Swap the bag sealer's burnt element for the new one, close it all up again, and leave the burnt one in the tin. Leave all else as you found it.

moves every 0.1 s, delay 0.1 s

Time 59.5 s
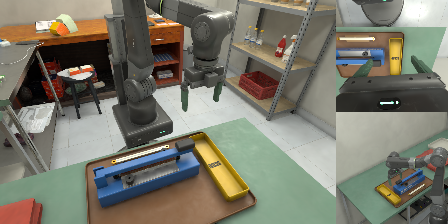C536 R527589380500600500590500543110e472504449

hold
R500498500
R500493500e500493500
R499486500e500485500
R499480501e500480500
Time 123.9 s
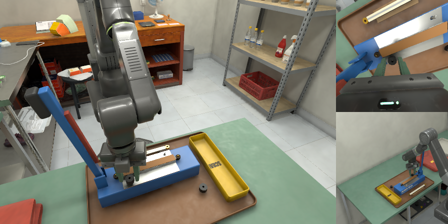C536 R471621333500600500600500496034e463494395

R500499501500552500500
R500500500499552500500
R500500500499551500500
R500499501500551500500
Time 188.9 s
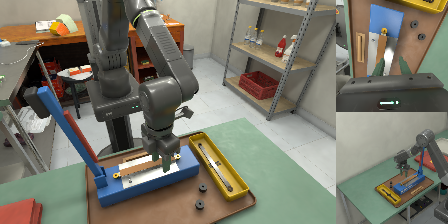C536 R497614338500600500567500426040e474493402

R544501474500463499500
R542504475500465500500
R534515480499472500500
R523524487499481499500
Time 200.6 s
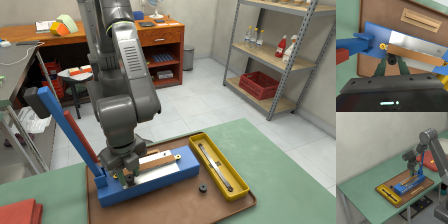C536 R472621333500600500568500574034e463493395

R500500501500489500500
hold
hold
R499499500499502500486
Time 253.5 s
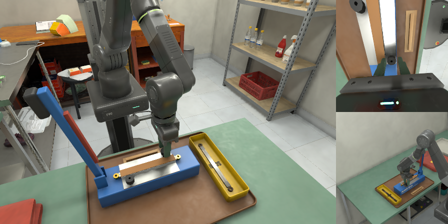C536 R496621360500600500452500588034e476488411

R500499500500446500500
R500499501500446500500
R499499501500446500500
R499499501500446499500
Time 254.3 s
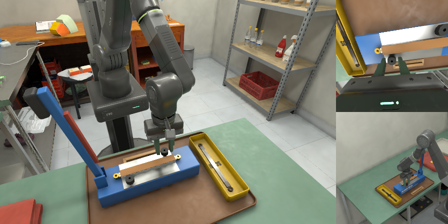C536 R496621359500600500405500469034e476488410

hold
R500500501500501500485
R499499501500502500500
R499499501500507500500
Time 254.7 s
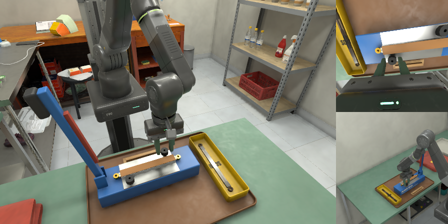C536 R497621360500600500405500469034e476488410

R499499500500525500500
R500500500500543500500
R499500501500552500500
R499500501499554500495
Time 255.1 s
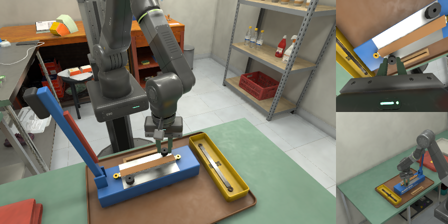C536 R497621360500600500401500513024e476488410

R499500501500554500500
R499499501500554500500
R499499501500554500500
R499499501500554500500
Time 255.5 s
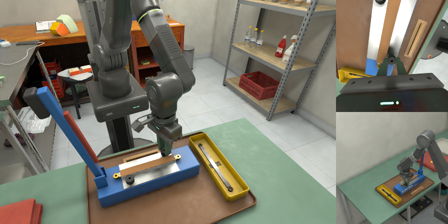C536 R497621359500600500441500581023e476488411

R499499501500554500500
R499499501500554500500
R499499501500554500500
R498499502500554500500
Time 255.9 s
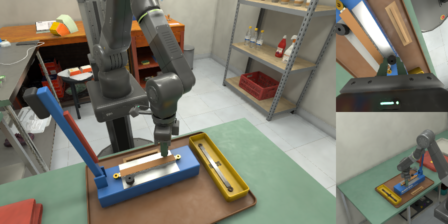C536 R497621359500600500518500598023e476488410

R498499502500554500500
R499499502500555500500
R499499502500555500500
R499499502501554500500
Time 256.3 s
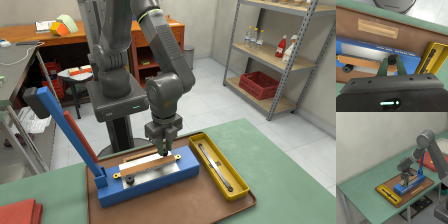C536 R497621359500600500584500554023e476488411

R499499502501554500500
R499499502500554500500
R499499502500554500500
R499499502500554500500
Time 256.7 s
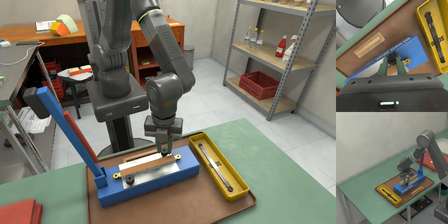C536 R496621359500600500597500476023e476488410

R500499502500554500500
R500499502500554499500
R500499502500554499500
R500499502500554500500
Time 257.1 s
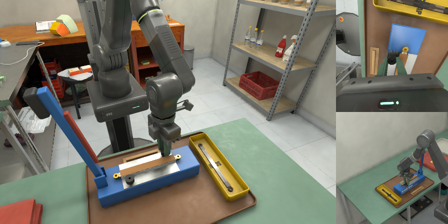C536 R496621359500600500550500413024e476488410

R500499502500554500500
R500499502500554500500
R500499502500554499500
R500499501500550499500
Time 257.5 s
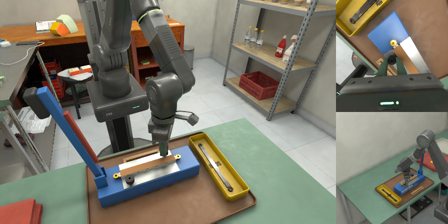C536 R496621359500600500471500404023e476488410

R500499501500532500500
hold
hold
R500499501500500500500
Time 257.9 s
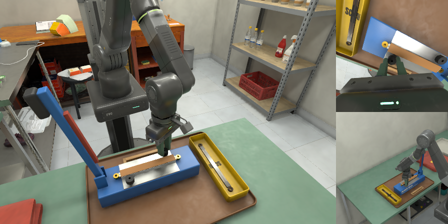C536 R496621359500600500437500422023e476488410

hold
R500499501500500500511
R500499501500498500500
R500499501500493500500
R500499501500475500500
R500499501500456500500
R499499501500448500500
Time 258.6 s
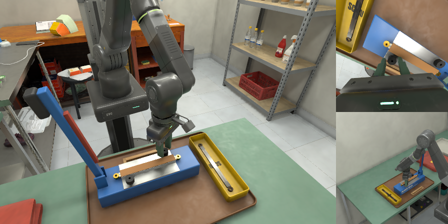C536 R497621360500600500452500413034e476488410

R499499501500446500500
R499499500500446500500
R500499500500446500500
R499500501500446500500
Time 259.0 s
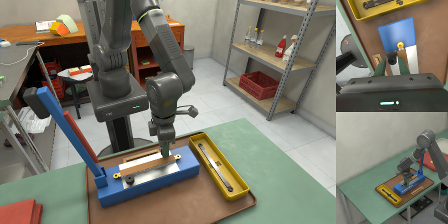C536 R497621360500600500529500404034e476488411

R499500501500446500500
R499499501500446500500
R500499500500446500500
R500499501500446500500
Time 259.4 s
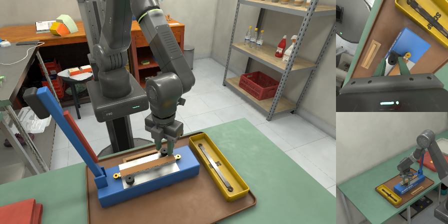C536 R496621360500600500589500455034e476488411

R499500501500446500500
R499500501500446500500
R499499500500446500500
R499499500500446500500
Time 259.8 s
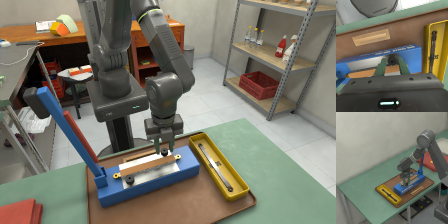C536 R497621360500600500594500534034e476488411

R499499501500446500500
R500499501500446500500
R500499501500446500500
R499500500500446500500
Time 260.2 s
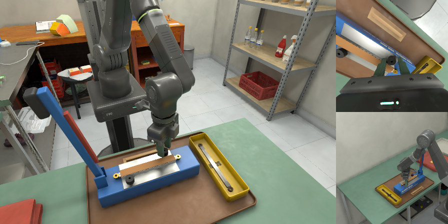C536 R497621360500600500540500591034e476488410

R499500500500446500500
R499499501499446500500
R499499501499446500500
R500499501500446500500
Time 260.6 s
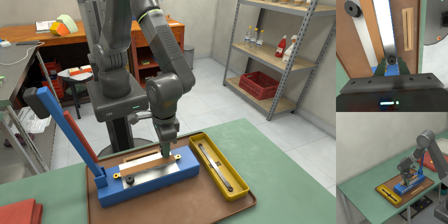C536 R496621359500600500461500592034e476488410

R500500500500446500500
R499500501500446500500
R499499501500446500500
R499499501500446500500
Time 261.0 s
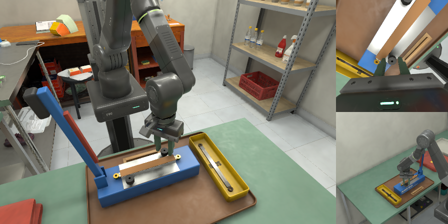C536 R497621359500600500407500536034e476488410

R499499501500450500500
R500499501500469500500
R500499500500489500500
hold
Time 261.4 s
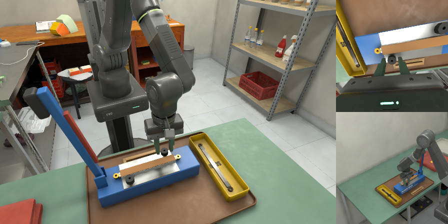C536 R497621360500600500405500470034e476488411

hold
R499500501500502499485
R499500501500507499500
R499499501500525500500
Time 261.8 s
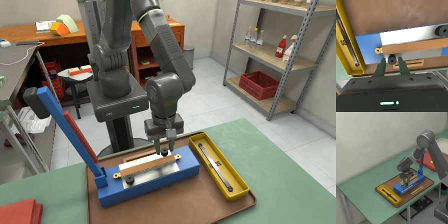C536 R497621359500600500405500469034e476488410

R499499501500543500500
R499499501500552500500
R499499501500554500500
R499499501500554500495
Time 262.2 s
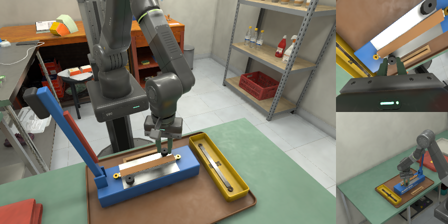C536 R497621360500600500403500523024e476488410

R499499501500554500500
R499499501500554500500
R499499501500554500500
R499499501500554500500
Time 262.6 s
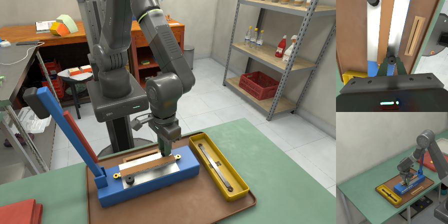C536 R497621359500600500450500587023e476488411

R499499501500554500500
R499499501500554500500
R498499501500554500500
R498499502500554500500
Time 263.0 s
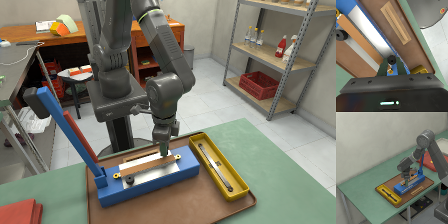C536 R497621359500600500528500596023e476488410

R499499502500554500500
R499499502500554500500
R499499502501554500500
R499499502501554500500
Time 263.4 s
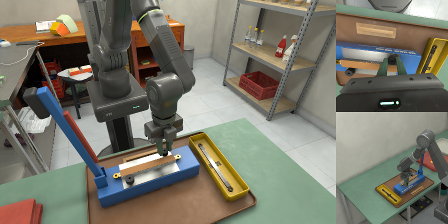C536 R497622359500600499589500546023e476488410

R499499502500555500500
R499498502500555500500
R499498502500554500500
R500498502500554499500
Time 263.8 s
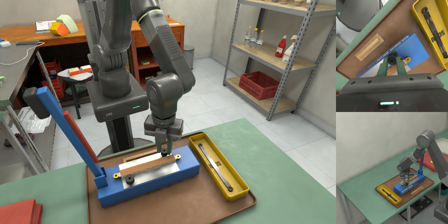C536 R496622359500600500594500466023e476488410

R500498502500554499500
R500498502500554500500
R500498502500554500500
R500498502500554499500
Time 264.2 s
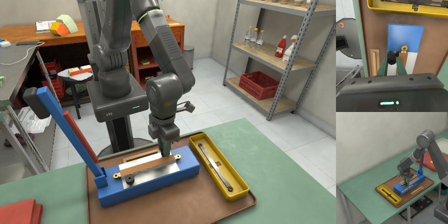C536 R496622359500600500540500409023e476488410

R500498502500554499500
R500498501500554500500
R500498501500550500500
R500498501500532500500
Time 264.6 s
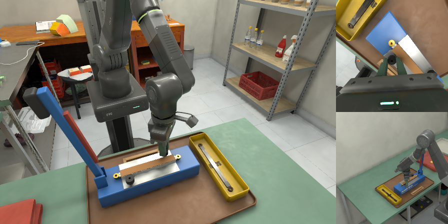C536 R496622359500600500462500408023e476488410

hold
hold
hold
R500498501500498499511
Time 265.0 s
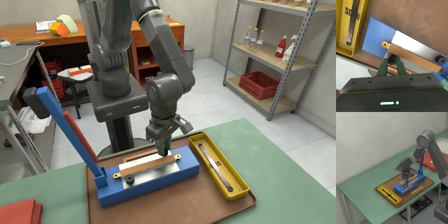C536 R496622359500600500437500422023e476488410

R500498501500493499500
R500498501500475500500
R500498501500456500500
R500498501500448500500
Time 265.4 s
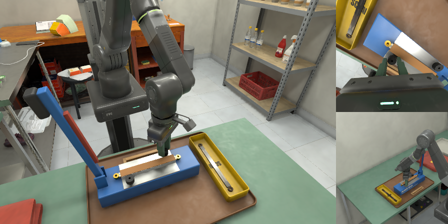C536 R497621359500600500460500408034e476488410

R499500501500446500500
R499500501500446500500
R499500501500446500500
R499499500500446500500
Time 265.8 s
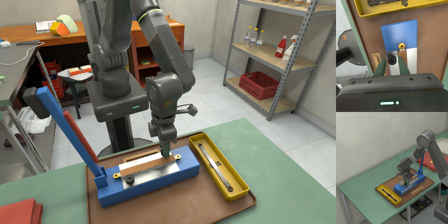C536 R497621360500600500538500408034e476488411

R499499500500446500500
R500499501500446500500
R500499501500446500500
R499500501500446500500
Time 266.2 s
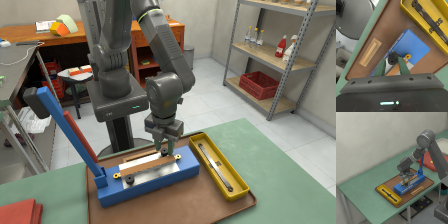C536 R497621360500600500593500464034e476488411

R499500500500446500500
R499499501500446500500
R499499501500446500500
R499499501500446500500
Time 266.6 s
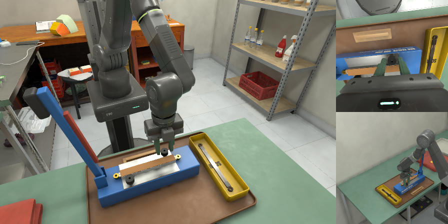C536 R496621360500600500590500543034e476488411

R500500500500446500500
R500499500500446500500
R499499501500446500500
R499499501500446500500
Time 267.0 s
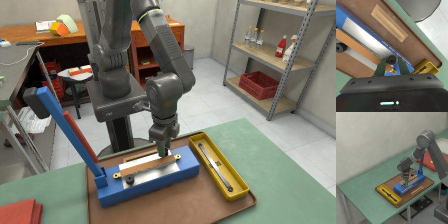C536 R497621359500600500531500595034e476488410

R499500501500446500500
R500500500499446500500
R499499501499446500500
R499499501500446500500
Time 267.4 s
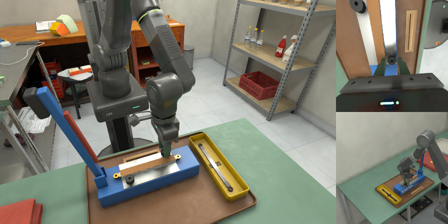C536 R497621359500600500452500588034e476488410

R499499501500446500500
R500499500500446500500
R500499501500446500500
R499500501500446500500
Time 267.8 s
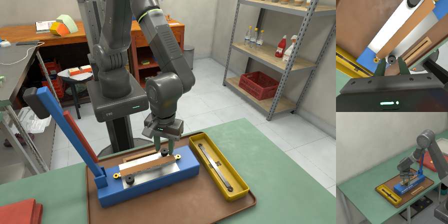C536 R497621359500600500403500526034e476488411

R499500501500450500500
R499499500500469500500
R500499500500489500500
hold
